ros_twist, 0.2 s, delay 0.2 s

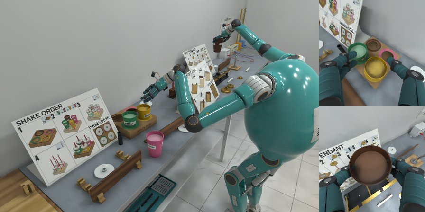R 731 -427 340, 72 -20 -66, -26 -97 2, 71, tips 0 -47 146, 12 42 147, -12 41 147. L 496 540 202, 50 61 -61, 77 -63 1, 69, tips 0 44 146, 12 -42 147, -12 -42 147. Base. Camera -386 1172 722, 67 -56 -48, -64 -77 0

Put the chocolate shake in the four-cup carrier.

right_twist: {linear: {x: 0.000, y: 0.000, z: 0.000}, angular: {x: 0.00, y: 0.00, z: 0.00}}
right_gripper: {position: 0.056}
right_thumb: {thumb_x: 0.000, thumb_y: 0.000, thumb_z: 0.000}
right_index: {index_x: 0.000, index_y: 0.000, index_z: 0.000}
right_middle: {middle_x: 0.000, middle_y: 0.000, middle_z: 0.000}
left_twist: {linear: {x: 0.000, y: 0.000, z: 0.000}, angular: {x: 0.00, y: 0.00, z: 0.00}}
left_gripper: {position: 0.069}
left_thumb: {thumb_x: 0.000, thumb_y: 0.000, thumb_z: 0.000}
left_index: {index_x: 0.000, index_y: 0.000, index_z: 0.000}
left_middle: {middle_x: 0.000, middle_y: 0.000, middle_z: 0.000}
cmd_vel: {linear: {x: -0.013, y: 0.090}, angular: {z: 0.04}}
